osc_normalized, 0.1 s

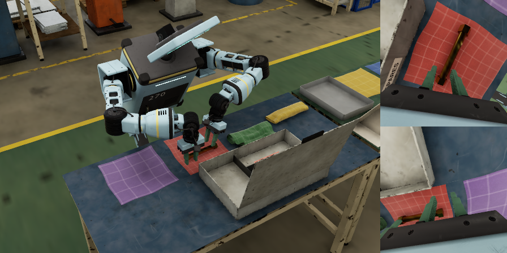R 551 -114 83, 0 0 -100, 0 -100 0, 35. L 470 41 65, 4 -24 -97, -98 -21 1, 34. Base. Camera 1678 -792 1272, -68 41 -61, 52 85 -1

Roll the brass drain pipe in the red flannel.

[0.000, 0.000, 0.000, 0.000, 0.000, 0.000, 0.36, 0.016, 0.048, 0.011, 0.035, 0.009, 0.101, 0.39, 0.000, 0.000, 0.000]
